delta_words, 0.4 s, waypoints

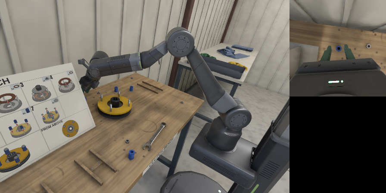R -266 470 797, -42 89 17, 37 0 93, 42. Base. Camera 536, 7 49 87, 99 -13 0

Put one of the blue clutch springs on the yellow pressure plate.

R right 1 down 42 away 2 tipaway 0 B500500500
